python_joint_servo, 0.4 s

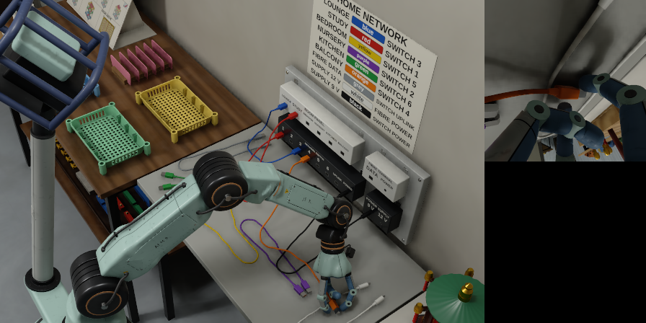R joints 15 35 84 -30 62 105, 468 -258 13, -26 -44 -86, -15 -86 49, 34, tips 0 28 102, 23 13 147, -19 10 147. Torso joints 114. Base. Camera -269 -919 1465, 40 59 -70, 83 -56 1
arm.servo_j([0.262, 0.618, 1.458, -0.530, 1.082, 1.835])
arm.gripper.move(0.034)
arm.move_thumb(0.000, 0.028, 0.102)
arm.move_index(0.023, 0.013, 0.147)
arm.move_middle(-0.019, 0.010, 0.147)
torso.move(0.114)
base.move(0.000, 0.000, 0.000)

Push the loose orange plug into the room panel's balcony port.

arm.servo_j([0.265, 0.633, 1.446, -0.514, 1.085, 1.818])
arm.gripper.move(0.032)
arm.move_index(0.019, -0.008, 0.144)
